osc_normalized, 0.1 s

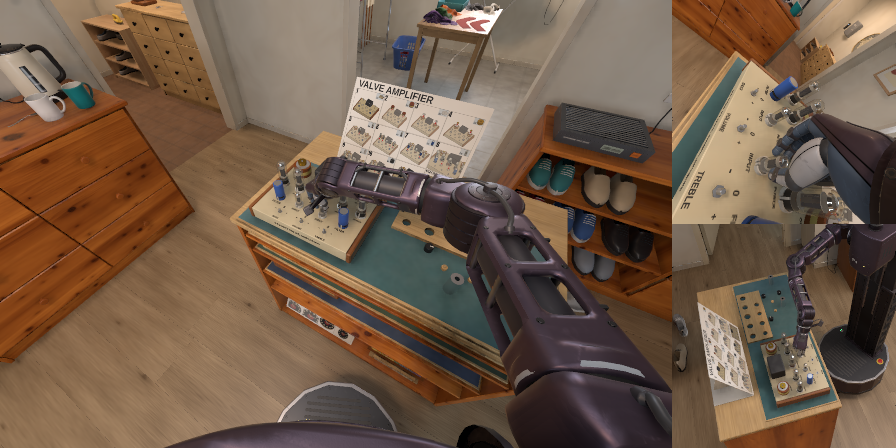R 587 83 101, 9 -15 -98, 75 67 -3, 14, tips 12 24 105, 21 50 106, 5 51 106, -9 37 47, -19 35 42. Base. Head 5 52. Camera 127 5 615, 61 5 -79, 8 -100 0

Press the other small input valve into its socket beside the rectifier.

[-0.001, 0.001, -0.004, 0.000, 0.000, 0.000, 0.41, 0.000, -0.021, 0.000, 0.005, 0.033, 0.000, 0.000, 0.027, 0.001, 0.000, -0.007, 0.007, 0.002, -0.003, 0.010, 0.000, 0.000, 0.000, 0.000, 0.000]
